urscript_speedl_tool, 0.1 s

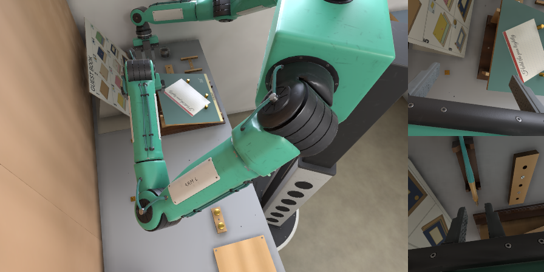R -215 946 980, 12 90 -42, 97 -1 26, 28. L -177 762 644, -11 91 41, 97 -1 26, 110. Base. Camera 1019, 3 85 53, 100 -4 0

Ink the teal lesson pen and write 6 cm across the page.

speedl(in_tool([0.032, 0.000, 0.032, 0.00, 0.00, 0.00]), a=5) # right
rq_move(190) # right
speedl(in_tool([0.000, 0.000, 0.000, 0.00, 0.00, 0.00]), a=5) # left
rq_move(0) # left
set_base([0.000, 0.000, 0.00])
